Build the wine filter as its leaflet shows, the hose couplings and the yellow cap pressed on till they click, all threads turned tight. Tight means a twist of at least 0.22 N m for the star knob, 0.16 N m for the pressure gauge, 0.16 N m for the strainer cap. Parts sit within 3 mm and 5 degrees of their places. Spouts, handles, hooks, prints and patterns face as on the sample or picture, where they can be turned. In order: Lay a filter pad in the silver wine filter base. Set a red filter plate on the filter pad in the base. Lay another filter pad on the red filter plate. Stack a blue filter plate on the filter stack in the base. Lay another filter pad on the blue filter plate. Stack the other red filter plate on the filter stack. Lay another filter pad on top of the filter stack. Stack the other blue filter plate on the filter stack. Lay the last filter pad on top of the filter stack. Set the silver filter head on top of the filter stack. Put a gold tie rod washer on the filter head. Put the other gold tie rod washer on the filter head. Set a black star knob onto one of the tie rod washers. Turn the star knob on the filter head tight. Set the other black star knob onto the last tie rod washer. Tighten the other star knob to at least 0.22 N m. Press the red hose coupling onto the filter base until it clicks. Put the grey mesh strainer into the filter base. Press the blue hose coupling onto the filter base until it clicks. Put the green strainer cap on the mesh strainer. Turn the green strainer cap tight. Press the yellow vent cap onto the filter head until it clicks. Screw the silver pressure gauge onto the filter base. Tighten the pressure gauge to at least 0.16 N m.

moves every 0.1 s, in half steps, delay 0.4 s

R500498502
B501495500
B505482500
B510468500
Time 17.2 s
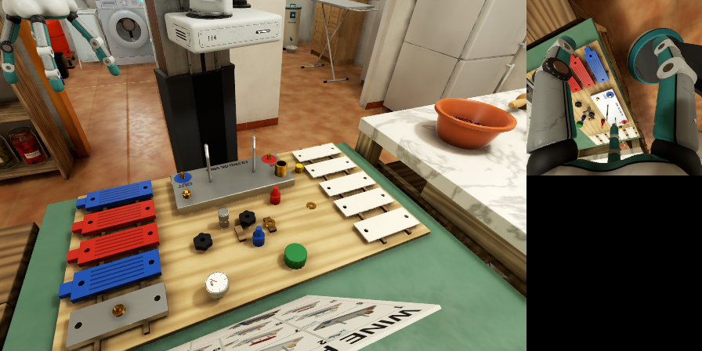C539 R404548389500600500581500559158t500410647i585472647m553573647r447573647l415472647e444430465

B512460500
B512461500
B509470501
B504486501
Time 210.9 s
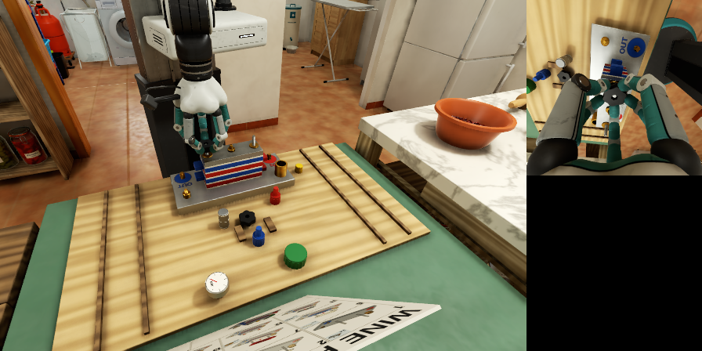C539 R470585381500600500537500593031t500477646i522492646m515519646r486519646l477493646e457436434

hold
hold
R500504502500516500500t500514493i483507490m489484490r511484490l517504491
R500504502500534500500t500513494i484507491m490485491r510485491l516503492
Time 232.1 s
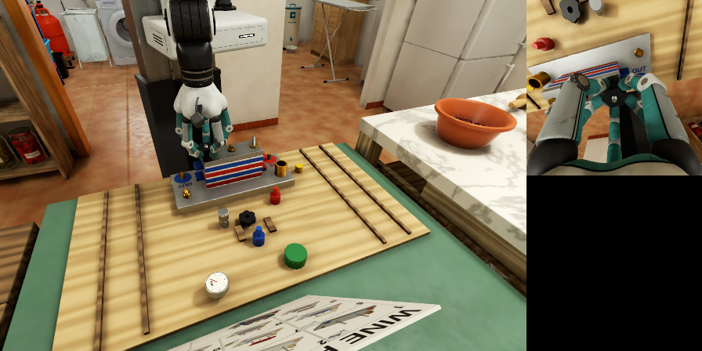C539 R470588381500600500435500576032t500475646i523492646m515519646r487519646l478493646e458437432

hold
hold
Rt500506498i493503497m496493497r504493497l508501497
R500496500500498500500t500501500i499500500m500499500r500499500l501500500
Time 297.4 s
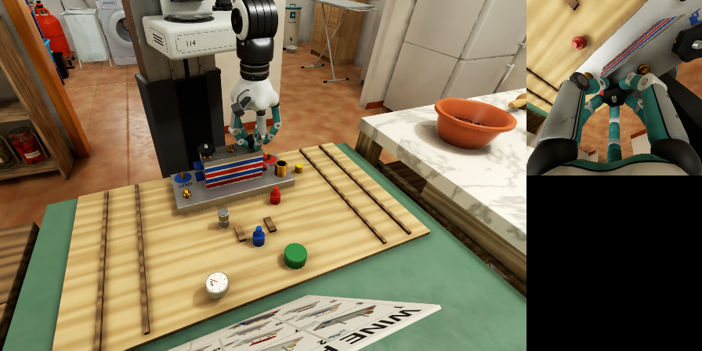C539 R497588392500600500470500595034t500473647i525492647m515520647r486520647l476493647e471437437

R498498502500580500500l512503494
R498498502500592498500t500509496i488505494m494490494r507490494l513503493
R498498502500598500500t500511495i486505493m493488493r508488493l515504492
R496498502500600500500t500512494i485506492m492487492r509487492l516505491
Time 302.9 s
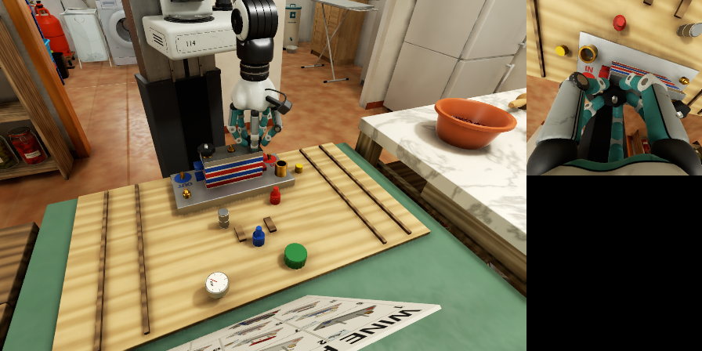C539 R497588392500600500404500526035t500474647i525492647m519518647r491524647l476495646e471438437

R502450492500488500500i501500500r498502500l497498500
R509448484500474500500m500502500r497500500l498497500
R517460471500456500500t500499500m499502501r496499500
R523480461500438500500i500499500
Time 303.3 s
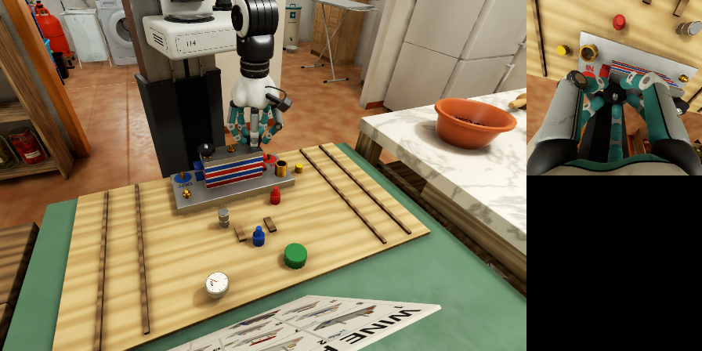C539 R497585392499600500404500528040t500471646i527491646m519520646r488525646l474495646e470436439

R526500455502426500500m499501501l500499501
R528518453502422500500m499501500r499500500
R530538451500420500500i501500500
R530554453500422498500
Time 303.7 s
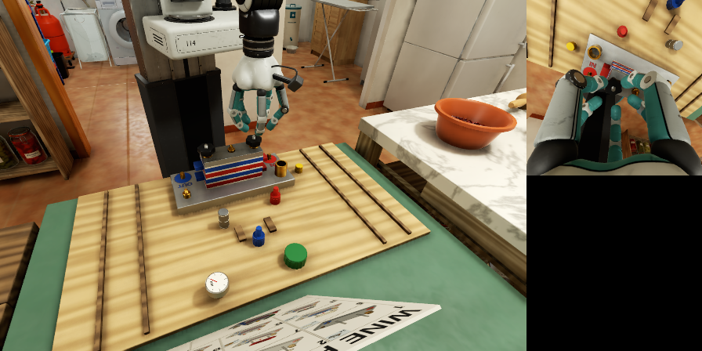C539 R499575388500600499400500509043t500470646i528491646m519523646r485525646l471492646e467433444

R525568461500434498500
R517576469498450498500
R509568482498468500500
R504550492498484500500
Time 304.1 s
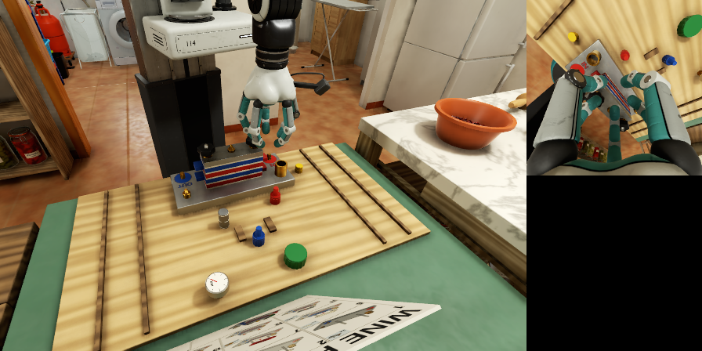C539 R506579378499600500412499452045t500470646i528490646m518524646r483525646l471491647e472439435

R500530500
R498512502
R498502500
R498500500
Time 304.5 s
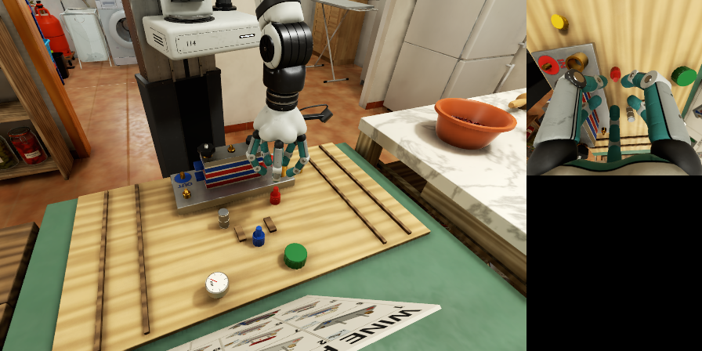C539 R510595371499600500437500422045t500470646i529491646m518525646r483525646l471491647e479451423

hold
hold
R498506502t500501500i499500500m499499500r500499500l502500499
R498516502t500504500i495501500m497496500r502496500l506501499
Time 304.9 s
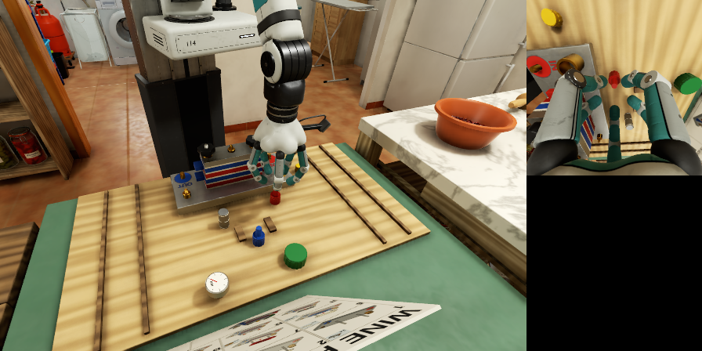C539 R510600370500600500439499421045t500470646i529491646m518525646r483525646l471491647e481453421

R500532500t500508500i492503500m495494500r504494500l509502500
R500544500t500510500i490503500m494492500r506492500l509503500
R500536500500500498500t500504500i495502500m497496500r502497500l504502500
R498520500t500504500i496501500m497496500r502496500l503501500
Rt500502499i496501498m498497498r502497498l504501498
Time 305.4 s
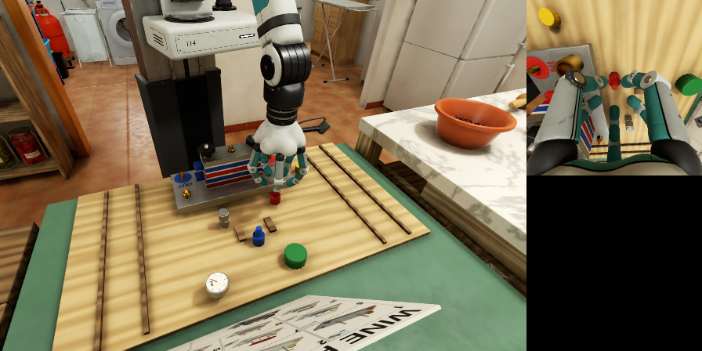C539 R510601371500600500439499421042t500471646i528491647m517523646r483524646l473491646e481455420

R498500502500500500500t500506498i491503496m495493496r505493497l509503496
Rt500501500i499500500m500499500r501499500l501500500
Rt500501499i498501499m499498499r501499499l502501499
Rt500498501i503499502m502502502r498502502l497499502
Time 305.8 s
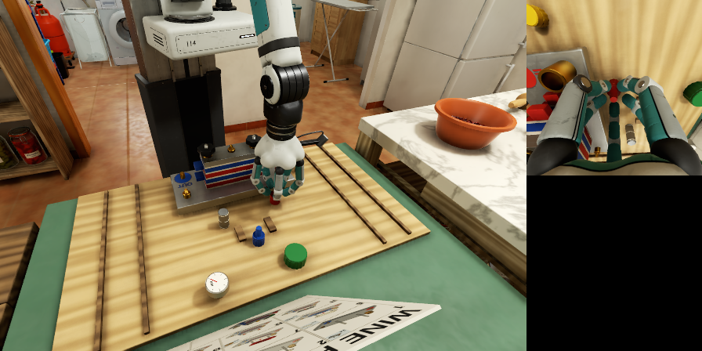C539 R511609370500600500439500421027t500479646i520493647m512517647r487518646l480494647e483460417

Rt500502502i499501502m499499502r501499502l501500502
Rt500502502i498501502
Rt500504500i496501500m498497500r503497500l504501500
Rt500506500i494502500m497495500r503495500l505502500
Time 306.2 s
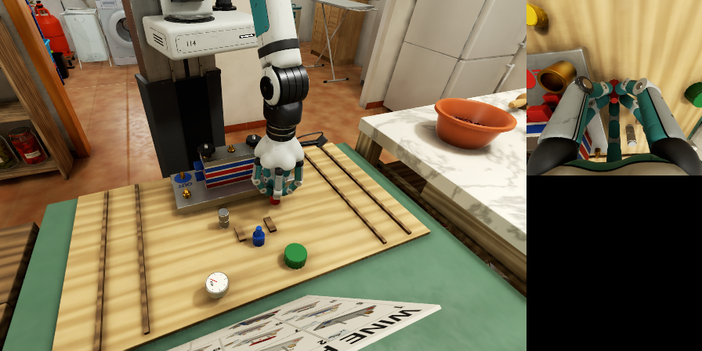C539 R511609370500600500439500421018t500482645i515495645m510513645r490514645l485495645e483460417

Ri495502500m497496500r503496500l505502500
Rt500505500i497501500r503495500l501500500
Rt500504497i494502496m496495496r504495496l506502496
Rt500510494i486505491m491488491r509488491l514505491
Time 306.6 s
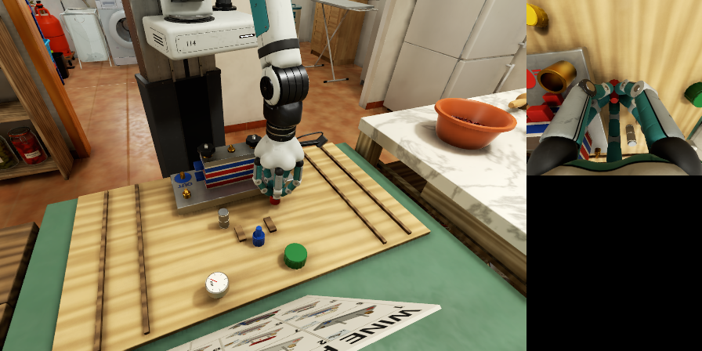C539 R511609371500600500439500421014t500485647i513496647m509512647r491513647l486495647e483460417

R498500500t500515490i479507485m487483485r513483485l521507485
Ri479507485m487482485r513482485l521507485
R498494500m487483486l520507486
R498488500
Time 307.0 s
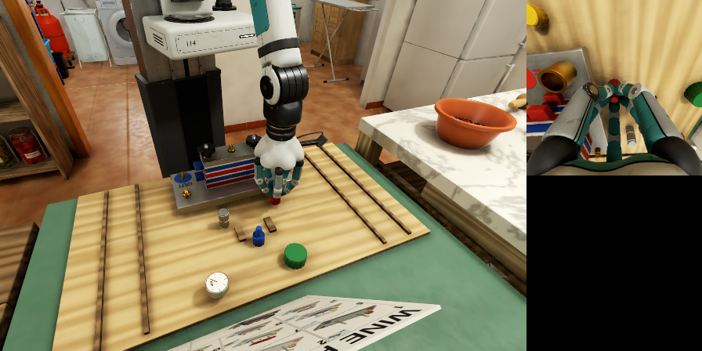C539 R511609371500600500439500421009t500488647i511496647m508510647r492511647l488496647e483460417

R498474502
R498460506500496500500
R497442518500484500500
R495428534500468500500
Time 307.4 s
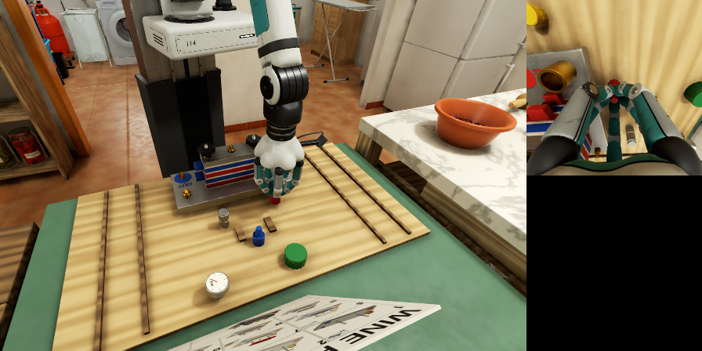C539 R511609370500600500439500421007t500489646i511497647m507509646r493510646l489496646e483460417

R492422552500452500500
R491426568500438500500
R491436578502426500500
R491452582502420500500
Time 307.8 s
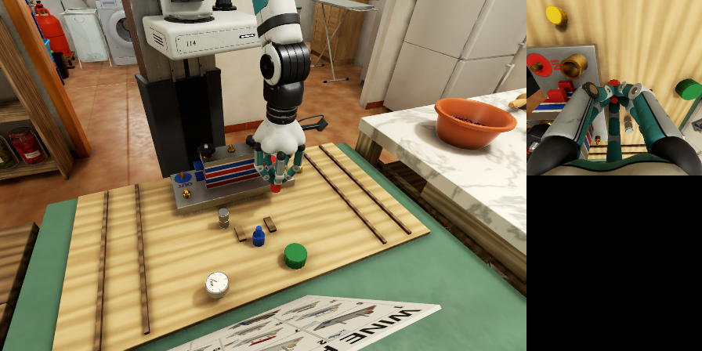C539 R510599373500600500446500416007t500489646i511497647m507509646r493510646l489496646e481453421

R489476582500422500500
R489500580500426500500
R491532566502436502500
R494556548502452502500
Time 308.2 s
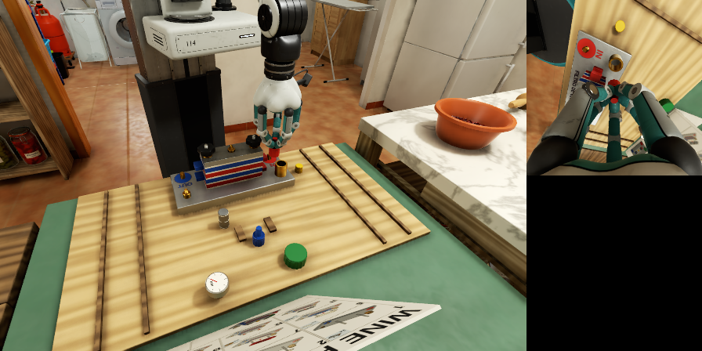C539 R509584388500600500493500400007t500489646i511497647m507509646r493510646l489496646e475440436

R495562528502472500500
R497552514500488498500
R496532504
R496514502500500500500
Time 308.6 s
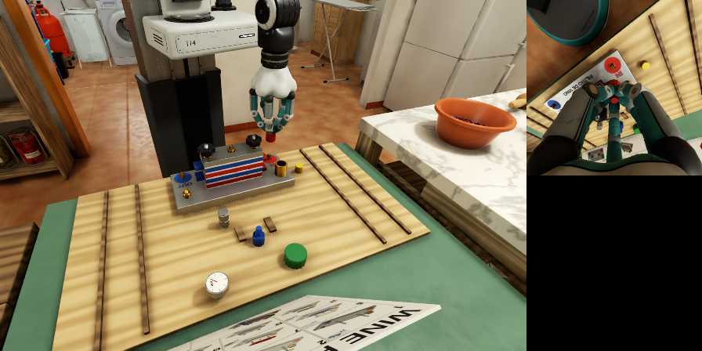C539 R507587404500600500544500410007t500489646i511497647m507509646r493510646l489496646e474435444

hold
hold
hold
R498502500
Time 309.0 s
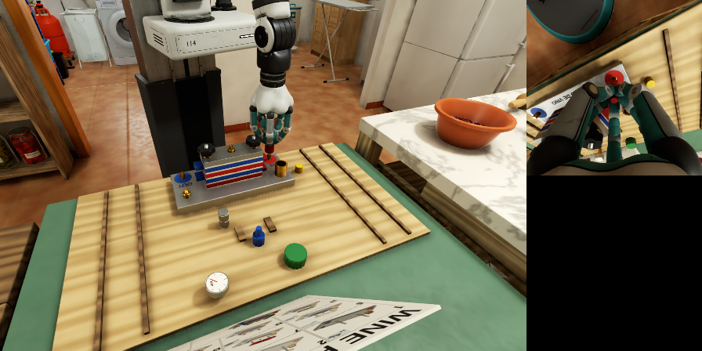C539 R507597407500600500552500415007t500489646i511497647m507509646r493510646l489496646e480441438

R498506500
R498508500
R498510500
R498508500
R498506500t500514491i479506486l519507488
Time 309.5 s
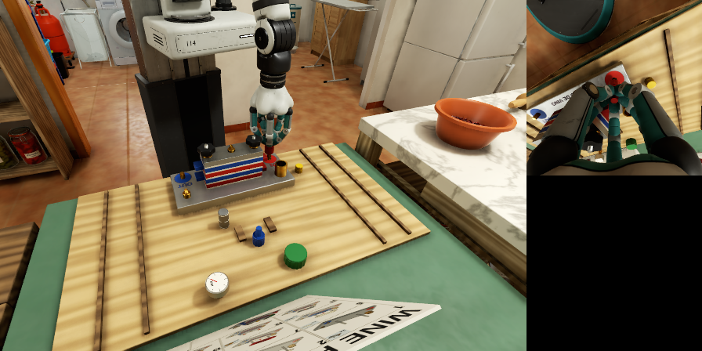C539 R507598407500600500552500415007t500489646i511497647m507509646r493510646l489496646e481441438

hold
R498500500
hold
hold
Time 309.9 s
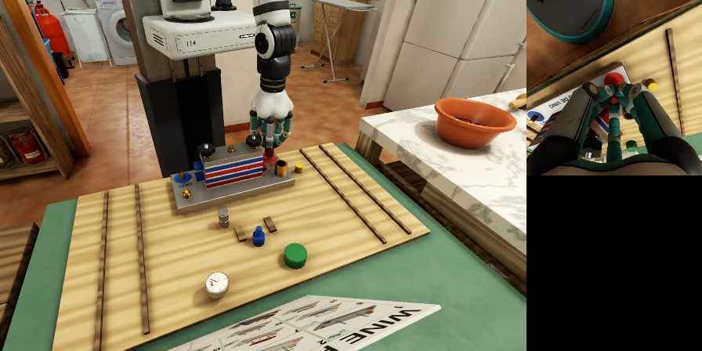C539 R507600407500600500552500415007t500489646i511497647m507509646r493510646l489496646e482443436

R498504500t500522485i470509476m482475477r519475476l529511477
R498510500t500528478i463512465m477469466r523469465l536513466
R496516500i462512464m477469465r523468464
R496522502l536513466
R498524502t500527478m476469464l536512466
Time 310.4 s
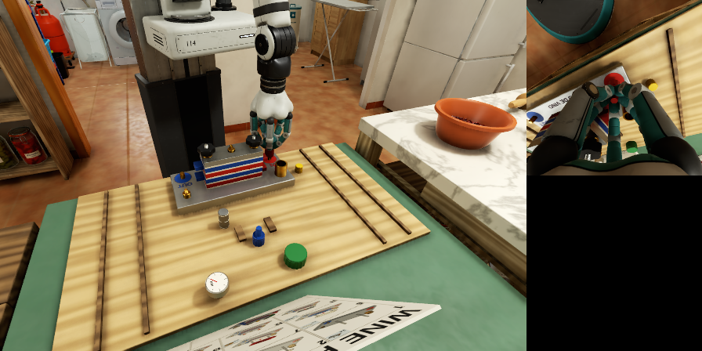C539 R507600407500600500552500415007t500489646i510497647m507509646r493510646l489496646e483443436

R496528502i463512464l537512465
R496526500
R498530500
hold
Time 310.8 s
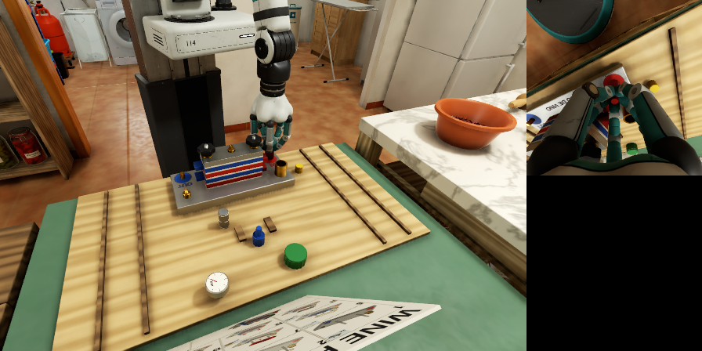C539 R507602407500600500552500415006t500490645i510497646m507509646r493510646l490497646e484444434

hold
R498524500t500525481i465511468m478471469r522471469l535512469
R498518500t500520486i471509477m482476477r518476477l528510477
R498508500t500515491i478507485m486482485r513482485l521507485
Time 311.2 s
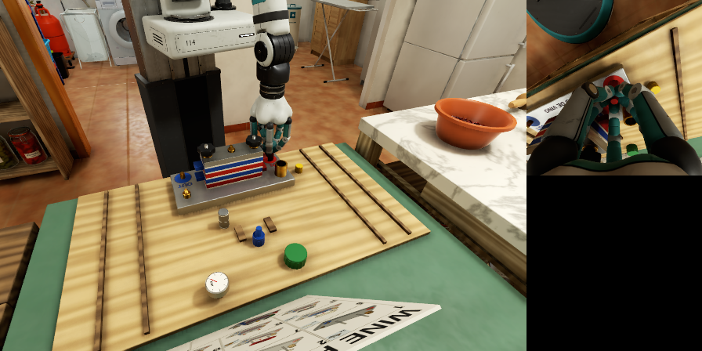C539 R507604407500600499552499415006t500490645i510497646m507509646r493509646l490496646e485446433

R498498500t500510495i485505491m490488491r509488491l514505491
R498492500t500507497i489504494m493491494r507491494l511504494
R498488500t500506497i491503495m494493495r505493495l509503495
R498486500t500505497i493503495m495495496r504494496l507503496
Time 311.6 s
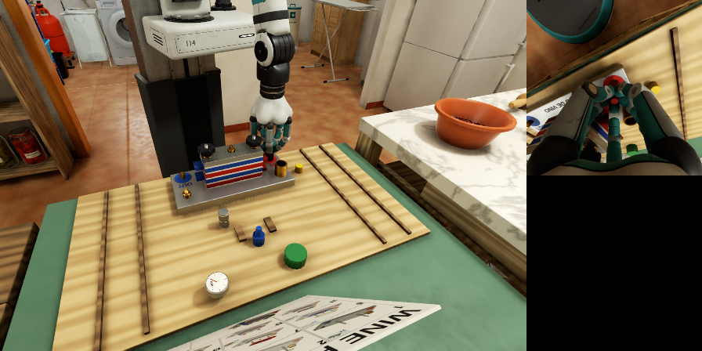C539 R507603407500600500552500415007t500489645i510496646m507509646r493510646l489496646e484445434

R498486500t500504498i494502497m496496497r503495497l506502497
Rt500503498i495502497m497497497r503496497l505502497
R498492500i496501498m498497498r503497498l504502498
Rt500502499m498498499r502498499l503502498
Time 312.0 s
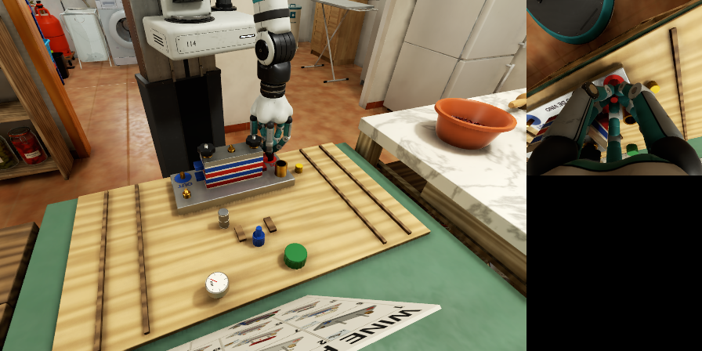C539 R507603407500600500552500415009t500488647i511496647m508510647r492510647l488496647e484445434

Ri497501498
Rt500501499i498500499m499498499r501499499l502501499
Rt500501499i499500499m500499499r501499499l501500499
R498498500500498500500t500500499i501500500m500500499r500500499l500499500
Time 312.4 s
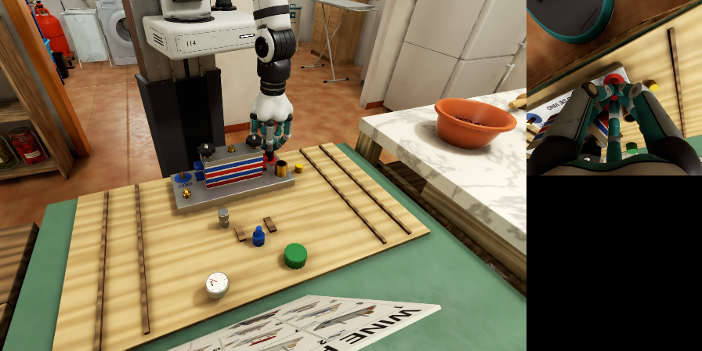C539 R507601407500600500552500415009t500488646i511496647m508510646r492510647l488496647e483444435

Rt500499500m500501500r500501500
Ri501500500m501501500r499501500l499500500
R496494500t500499500m501501500r499501500
R496486500500502500500t500497500i503499500m502503500r498503500l497499500
R496468502t500494500i507498500m504505500r496505500l494498500
R496448500t500492500i509497500m505507500r495507500l492498500
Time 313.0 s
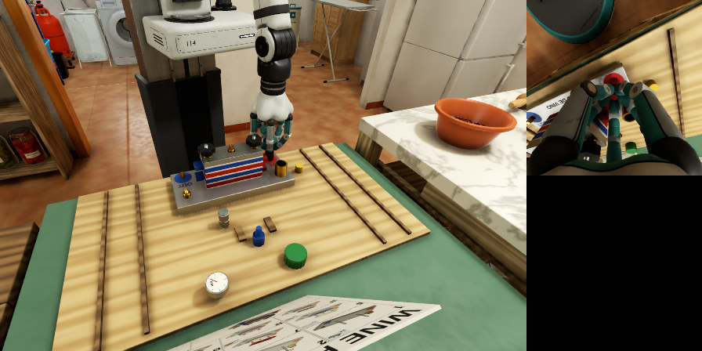C539 R507601407500600500553500415011t500487646i512496647m508511646r492511647l487495647e483444435

R494428490r497505500
R487414476500498500500l496499500
R476416453500494500500
R465430429500492500500t500499500
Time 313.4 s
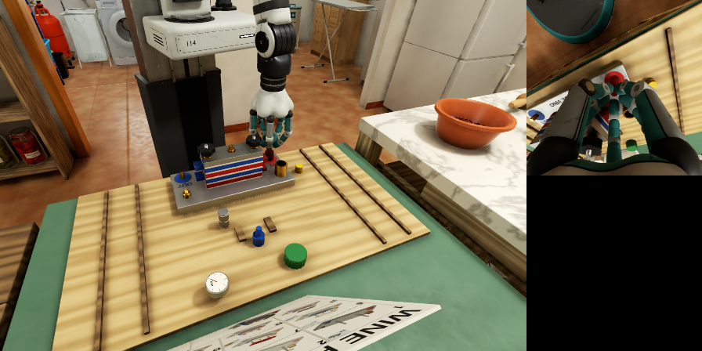C539 R507598407500600500552500415018t500483646i515495647m510513646r490514646l484494647e481441438

R459460412500492500500
R454488402500490500500
R452512400500490500500
R454526402500490500500
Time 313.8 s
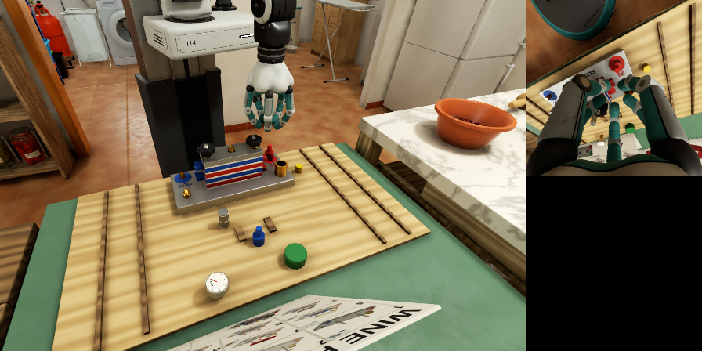C539 R505580401500600500554500416029t500478646i522493647m514518646r487518646l478493647e471433447

R454538406500490502500
R456548410498490502500
R459556416498490500500
R463558425498492500500
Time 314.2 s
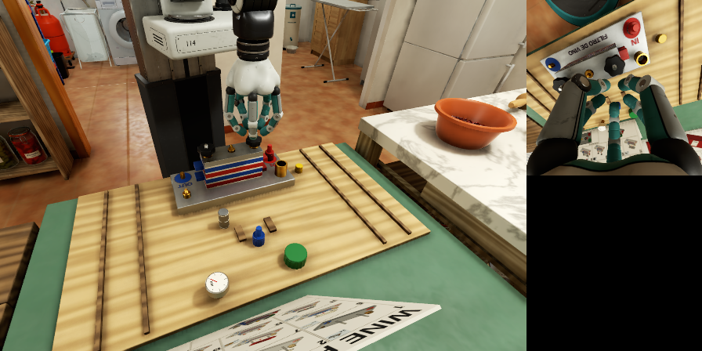C539 R495576381501600500560500420030t500477646i522493647m514519646r487519646l478493647e466435439

R472554443498494500500
R482548461498496500500
R491532480
R496514494498498500500
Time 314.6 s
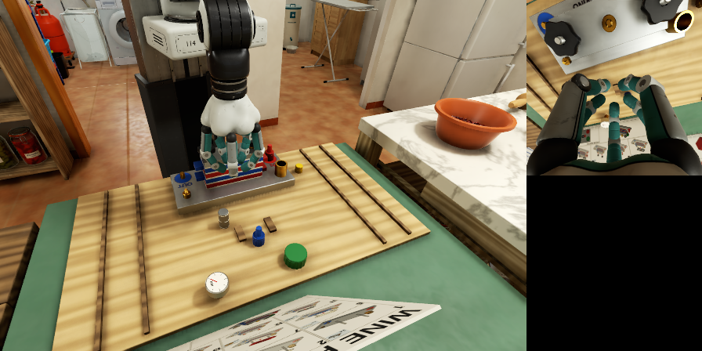C539 R486587360500600501566501425030t500477646i522493647m514519646r487519646l478493647e465446422

R498504502
hold
hold
hold
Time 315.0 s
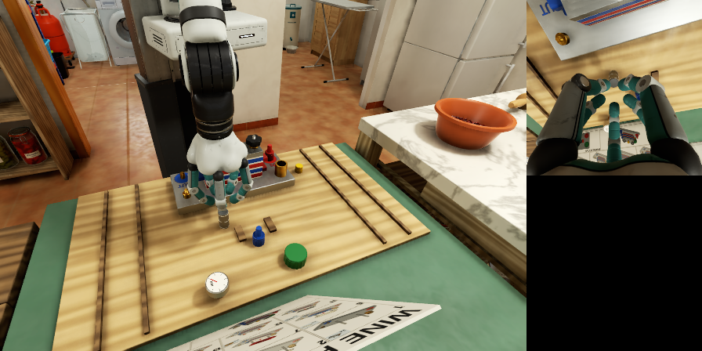C539 R481597351500600501568500427030t500477646i522493647m514519646r487519646l478493647e465455412

hold
hold
R500498502
hold
R500498502
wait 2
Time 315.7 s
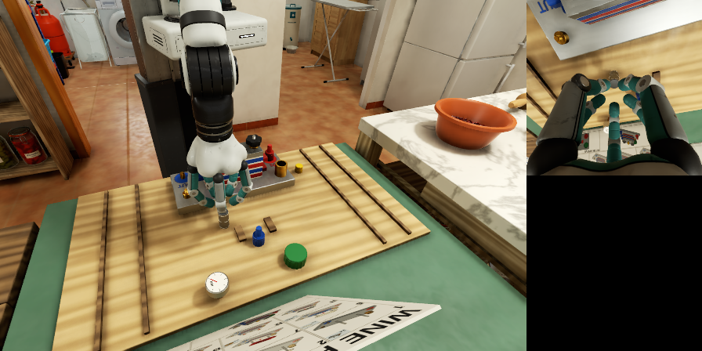C539 R481598351500600500569500427030t500477646i522493647m514519646r487519646l478493647e465456412

R500506502
R498516502
R498532502
R498544502
R498536502
R500520500
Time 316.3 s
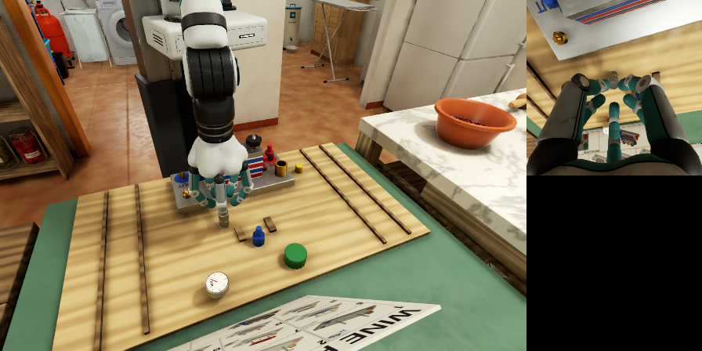C539 R482599351500600500569500427030t500477646i522493647m514519646r487519646l478493647e465456412

R500508502
hold
R498498502
hold
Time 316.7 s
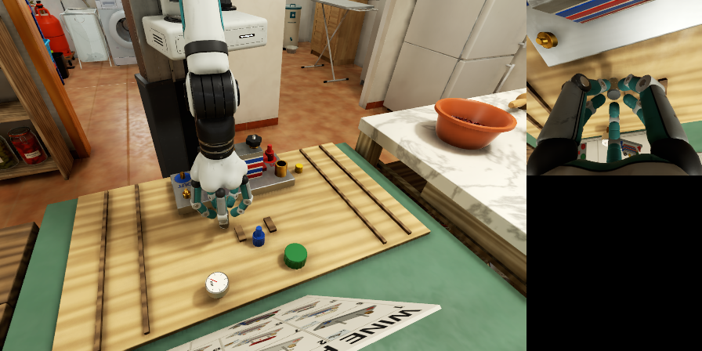C539 R481607351500600500569500427030t500477646i522493647m514519646r487519646l478493647e466461408

Rt500501500i498501500m499499500r501499500l502501500
Rt500505500i495502500m497497500r503496500l505502500
Ri495502500l505502500
Rt500505500i494502500m497496500r503496500l506502500
Rt500505500i494502499m497496500r503496500l506502499
Rt500505500i498500499m497496500r503496500l504501499
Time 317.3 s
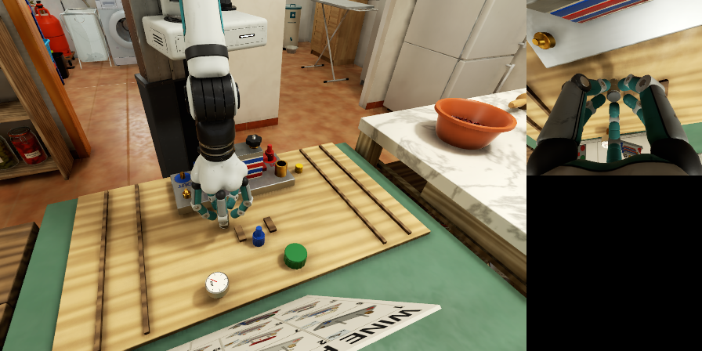C539 R482608351500600500569500427030t500477646i522493647m514518646r487518646l478493647e466462408

Rt500503499i494502497m498496498r503496498l506502497
Rt500508495i486504492m492489492r508489492l514504492
Rt500514491i478507487m488483487r513482486l522507486
Rt500516490i477508485m487482486r513481485l523508485
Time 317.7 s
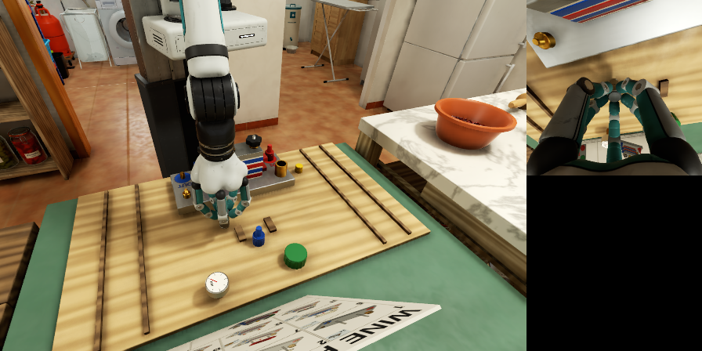C539 R482608351500600500569500427020t500483647i517495648m511515647r489515647l483495648e466462408

Rr513482486
R498494500t500515491
R500488502i478507486
R504478508
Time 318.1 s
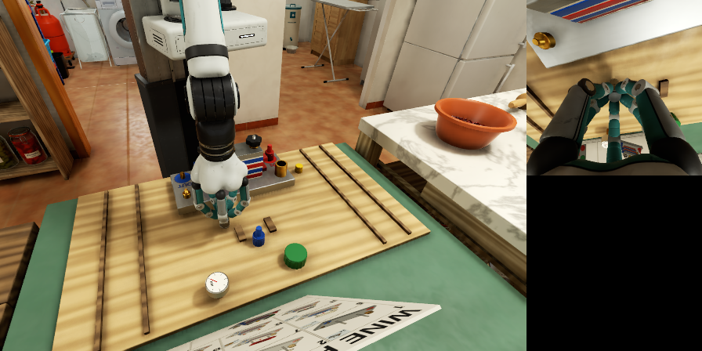C539 R482608351500600500569500427016t500484646i515495647m510513646r490513647l485495647e466462408

R509468514
R523458531500496500500
R538452549500492500500
R548448560500490500500
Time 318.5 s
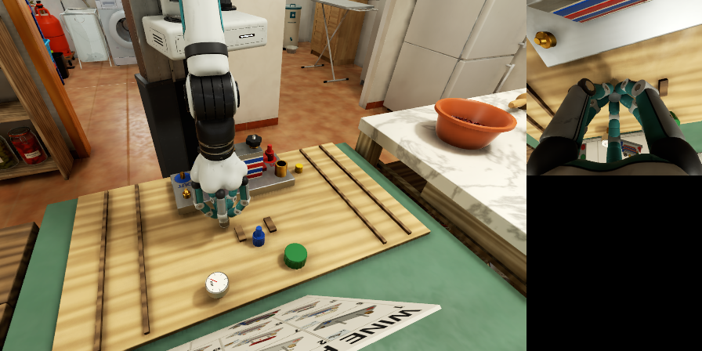C539 R482607351500600500569500427016t500484646i515495647m509513646r490513646l485495647e466461408

R553446568500490500500
R557448572500490500500
R559452574500490500500
R561458576502488500500
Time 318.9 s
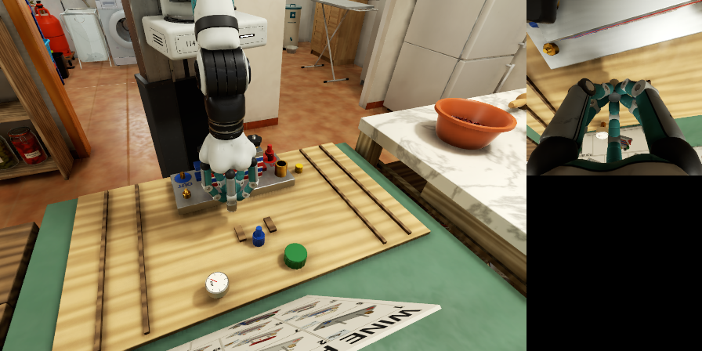C539 R487599357500600500571500429016t500484646i515495647m509513646r490513646l485495647e468454415

R561468576502488500500
R555488572502490500500
R548508562502490498500
R532526541
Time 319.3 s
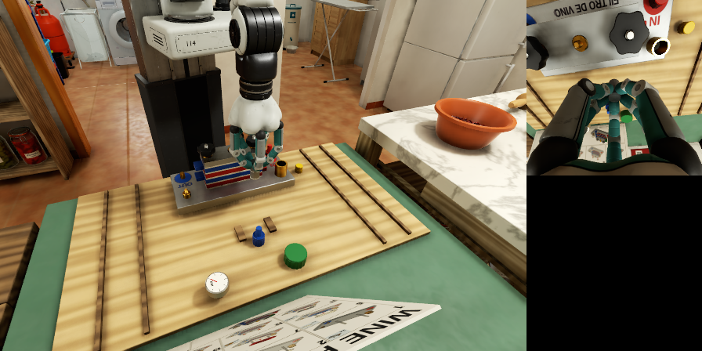C539 R500587372500600499576500435016t500484646i515495647m509513646r490513646l485495647e472444428

R515536521500498500500
R504528508500498500500
R500514502
hold
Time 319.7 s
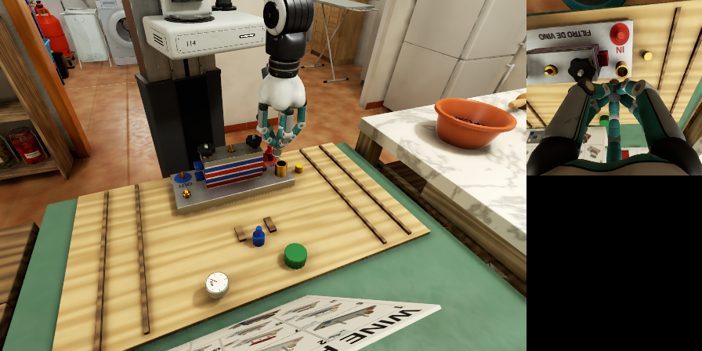C539 R512585388500600500581500442016t500484646i515495647m509513646r490513646l485495647e477440437

hold
hold
hold
hold
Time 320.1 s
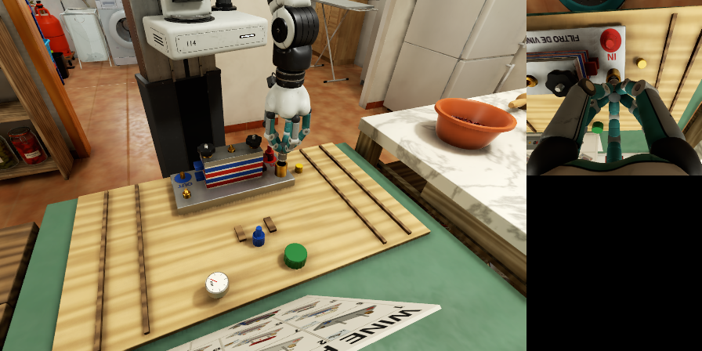C539 R515591391500600500582500443016t500484646i515495647m509513646r490513646l485495647e481443435

R496498500i478506486r514482485
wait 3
R496502498
R496506498
R496510498
R498510500
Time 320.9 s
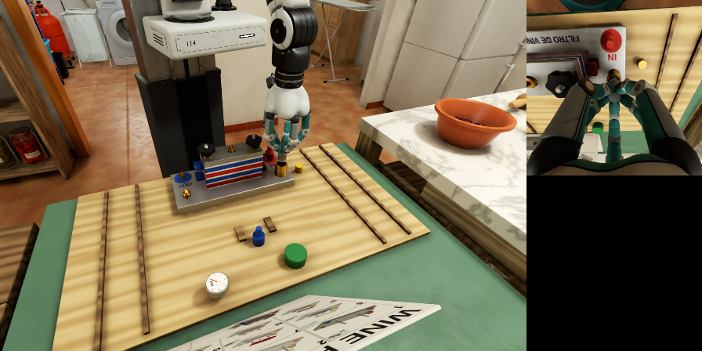C539 R515591391500600500582500443016t500484646i515495647m510513646r491513646l485495647e480443435

R498510500
R498508500
hold
hold
